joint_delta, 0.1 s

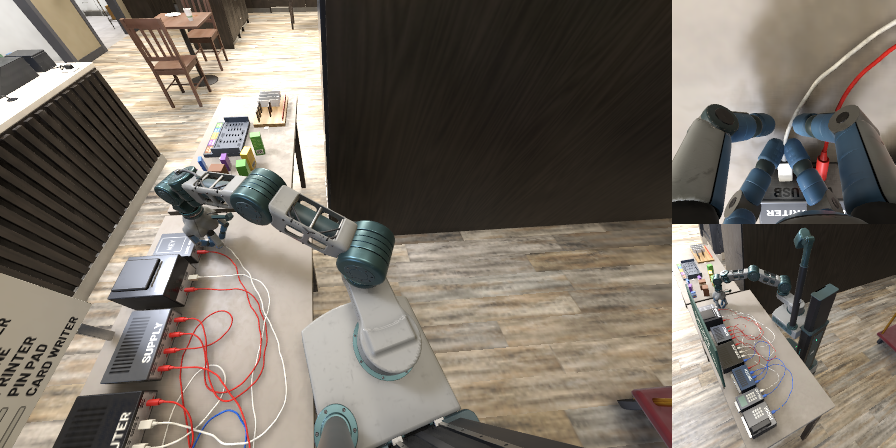R joints -1 -51 62 49 -3 67 -67, 549 433 32, 1 4 -100, -52 85 3, 18, tips 0 -26 157, 25 0 158, 0 12 158, -12 0 158. Torso joints 579. Base. Head -17 54. Camera 10 140 721, 56 -17 -81, -30 -95 0

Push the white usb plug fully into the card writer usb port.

R488512507488491496503485t500499500i500500500m500488493r512500494 B500500500 E500500
